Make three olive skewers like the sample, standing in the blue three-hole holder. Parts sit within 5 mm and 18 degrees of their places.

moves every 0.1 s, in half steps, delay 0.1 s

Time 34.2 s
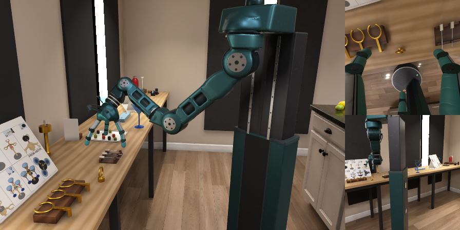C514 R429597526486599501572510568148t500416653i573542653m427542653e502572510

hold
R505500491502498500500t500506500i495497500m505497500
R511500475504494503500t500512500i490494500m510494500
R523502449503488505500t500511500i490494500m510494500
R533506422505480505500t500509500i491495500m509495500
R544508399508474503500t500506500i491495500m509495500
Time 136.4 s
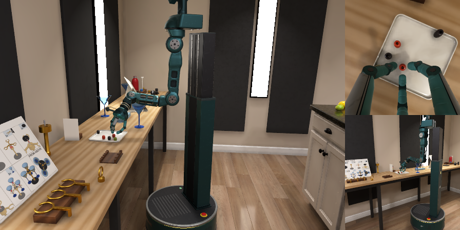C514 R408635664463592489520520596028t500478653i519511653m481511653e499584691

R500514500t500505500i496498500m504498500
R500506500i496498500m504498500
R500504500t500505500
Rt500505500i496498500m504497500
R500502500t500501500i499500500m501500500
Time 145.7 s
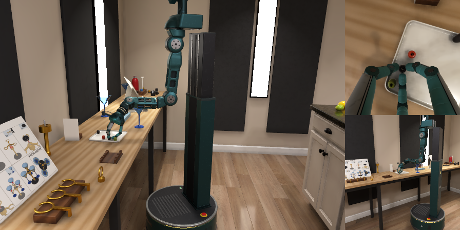C514 R404638652461591485527527592018t500483652i515509652m484509652e496584690

R500502500t500499500i500500501m504498500
Rt500499500i501500500m505497500
Rm503498499
Rt500506498i494496497m504497497
R500498500i493496497
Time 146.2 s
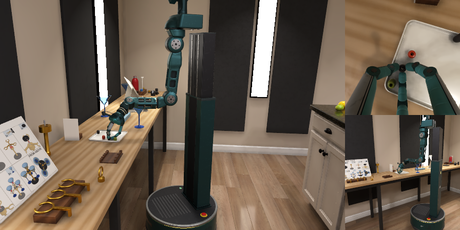C514 R404638652461591485527527592016t500483653i515509653m488507653e496584690

R500486500m502499498
R500468502
R498446512498502502500
R498432528497506504500
R500434561498514502500
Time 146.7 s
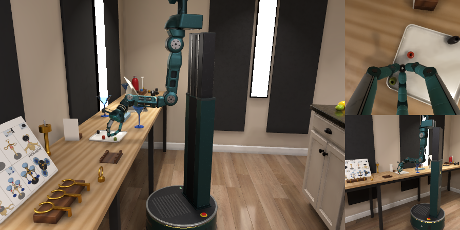C514 R403632653460590484527528592013t500485653i514508653m489507652e496584690

R500444591500520498500
R499456609503526496500t500505498i494496497m503499499
R498460617505530497500i493496497m504498499
R500462619504532499500t500506498
R499464621504534499500
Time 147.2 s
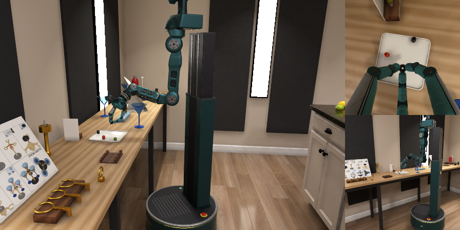C514 R404618677459591492544528585013t500485652i514508653m489507652e500584691

R497468621503534496500
R495468621501534496500
R491470622500534498500
R487470621500534498500
R487470621500534498500
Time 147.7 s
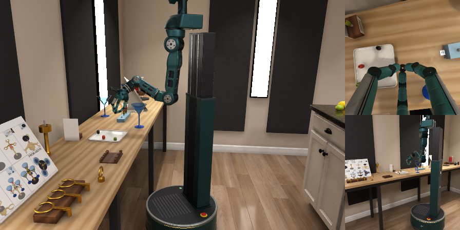C514 R403609708460591505568526569013t500485653i513508653m489506652e495584694

R489472622500532500500
R501480625502530500500
R510486629502528500500t500505498m503499499
R511486627504526501500i494497498m502500499
R505484624504526503500i494497497m503499498
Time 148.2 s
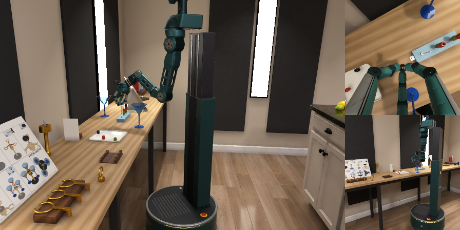C514 R403603742463592515584526547013t500485653i513508653m489506652e486582703

R501488623504526503500t500506497i493496497m504499498
R498494617504526503500t500505498i494497497m503499499
R499506597502522502500i493496497m503499499
R501520569500516500500t500506497i493496496m504499498
R501530536500510500500m504499498
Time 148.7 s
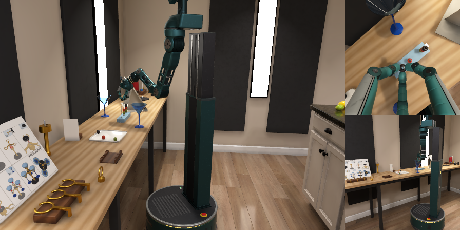C514 R404601773466591525592527527013t500485653i513508653m489507652e480578716

R500530514t500505498i494497497m503500499
R500520502i495497498m502500499
R500508498502500500500m502500499
R500502498m502500499
Ri494497497m503500499
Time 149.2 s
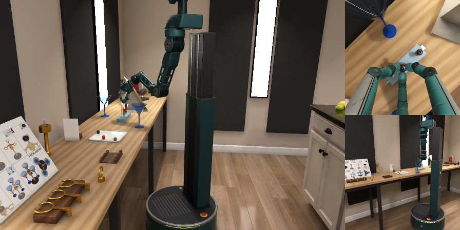C514 R404607778467591526593527523013t500485653i514508653m488507652e480577718

R500500500
R502506500
R504514499
R502520498
R500524500
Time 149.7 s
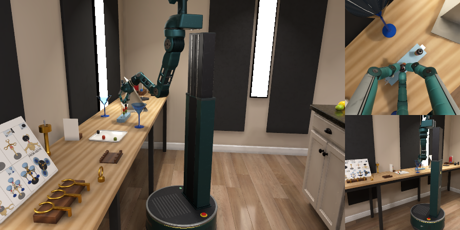C514 R405608778467591527593527523013t500485653i513508653m488507652e480578717

R500532500
R500536500t500504498i495498498m502500499
R500534498t500501500i498499500m501500500
R500526498t500499500i501500500m499500500
R500514500t500499500i501501500m499501500
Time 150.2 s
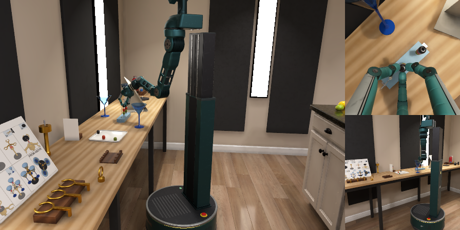C514 R405617778467591527593527523014t500485653i514508654m488507652e481578716

Rt500498500i502501500m498501500
Rt500498500i502501500m497502500
Rt500495499i504502499m495503500
Rm495503500
R500494498
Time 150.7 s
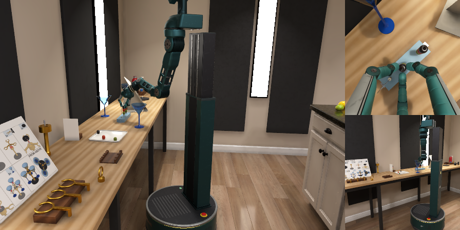C514 R404618778467591527593527523020t500481653i516509653m485508652e481578716

R500480498t500499500
R500460498
R499434496500498500500
R497426481500492500500t500499500m499501500
R494442455500484498500
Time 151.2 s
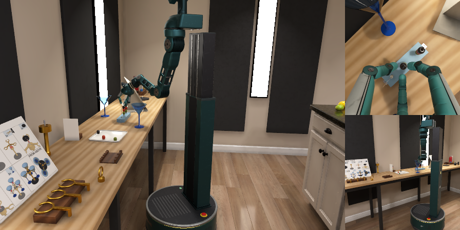C514 R404610777467591526593527524027t500478652i519511653m482511652e481578716

R490466426501474496500
R485484401501466496500
R484496385501458496500
R484500379503454496500
R486502379502452498500
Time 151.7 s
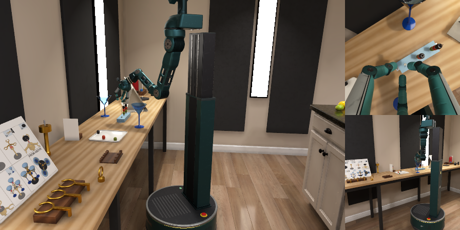C514 R401601757463591519585524547028t500478652i519511653m481511652e481579712

R488506379502450498500
R492510380502450498500
R496514380502450500500
R503520379502448500500
R506526382502448498500
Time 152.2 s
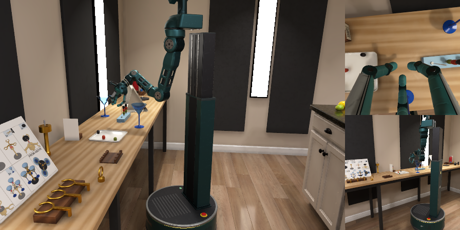C514 R398603724460591505557521580028t500477652i519511653m481511652e482581703

R510532384502446498500
R514536387502446498500
R517538389502446500500
R523542390502448500500
R525542392502448500500
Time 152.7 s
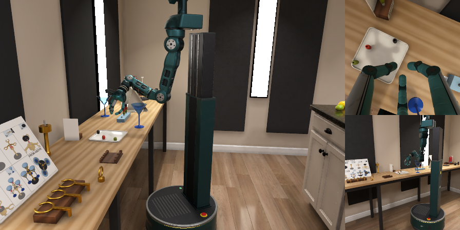C514 R401612693462592489513517598028t500477652i519511653m481511652e484582697

R527540395502446500500
R528536397502446500500
R528534399500448500500
R530532403500450502500
R528526413500456502500
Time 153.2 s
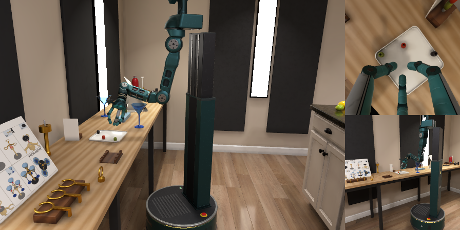C514 R408622665471592475466515593028t500477652i519511653m481511652e484583692

R522520430500464502500
R515514454500474500500
R508508475500484500500
R501504490
R500500498
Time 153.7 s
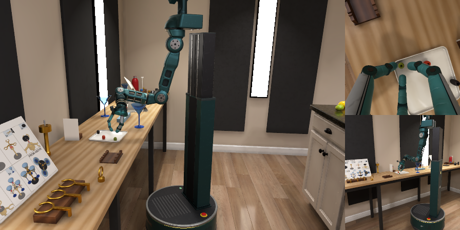C514 R413627648478592468440513579028t500477652i519511653m481511652e481582689

hold
hold
hold
R500514502
R500528502
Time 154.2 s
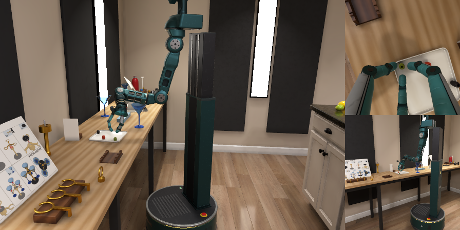C514 R413627648478592467440514579028t500477652i519511653m481511652e481582689

R500538502
R500542502t500503500i498499500m502499500
R500538502t500502499i496498498m503498499
R500528500t500504499i494497498m505497498
R500514500t500504500i497498500m503498500
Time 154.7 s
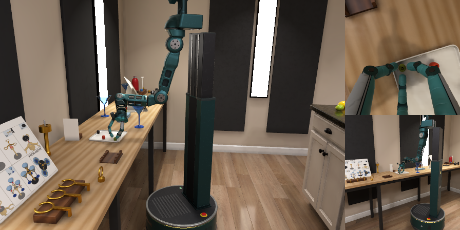C514 R413638649478592467440514579022t500480652i516509651m483510651e481582689

R500506500i498499501m502499501
R500504500t500503501i498499501m502499501
Rt500504501i497498501m503498501
Rt500499500i501500500m504498500
R500502500t500501500i499499500m501500500
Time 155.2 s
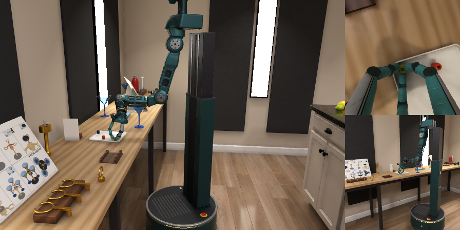C514 R413639649478592467440514579016t500484653i514508653m486508653e481582689

Rt500504498i494497497m504498498
Rt500505498
R500498500t500505498
R500486500m504498498
R500468502t500505498i494496497
R498444512498504502500t500504499i496497498m503498498
